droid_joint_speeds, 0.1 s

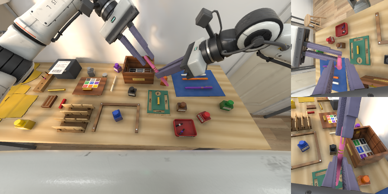R joints 86 57 -76 125 -89 55 4, 442 -58 182, 30 64 -71, 90 -43 0, 12. L joints 84 24 -62 75 -62 92 -125, 466 -5 231, -30 -64 -71, -8 76 -65, 29. Torso joints 297. Base. Head 0 56. Camera 141 0 454, 56 0 -83, 0 -100 0

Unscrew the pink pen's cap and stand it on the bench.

[0.00, 0.00, 0.00, 0.00, 0.00, 0.00, 0.00, 1.00, 0.01, -0.01, 0.00, -0.01, 0.00, 0.01, 0.01, 1.00, 0.000, 0.000, 0.000, 0.00, 0.00, 0.00]
